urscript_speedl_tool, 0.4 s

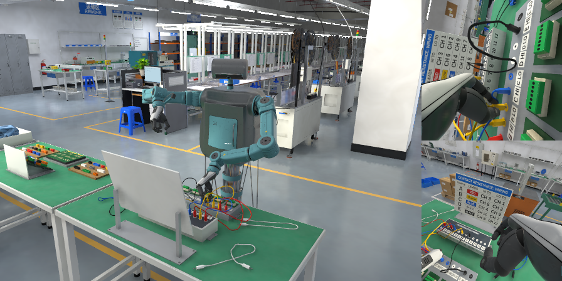R -236 448 1658, 44 88 -16, -58 14 -81, 11, tips 18 29 107, 17 66 108, 7 43 74. L -14 766 1532, 22 85 -47, 85 7 52, 0, tips 12 -36 124, 16 -55 126, 6 -45 63. Base. Camera 832, 0 28 96, 100 -1 0

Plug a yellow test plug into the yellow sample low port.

speedl(in_tool([0.000, 0.000, 0.000, 0.00, 0.00, 0.00]), a=5) # right
rq_move(225) # right
set_thumb([0.000, 0.000, 0.000]) # right
set_index([0.000, 0.000, 0.000]) # right
set_middle([0.000, 0.000, 0.000]) # right
speedl(in_tool([0.021, 0.015, 0.028, -0.01, 0.01, 0.01]), a=5) # left
rq_move(255) # left
set_thumb([0.000, 0.000, 0.000]) # left
set_index([0.000, 0.000, 0.000]) # left
set_middle([0.000, 0.000, 0.000]) # left
set_base([0.000, 0.000, 0.000])
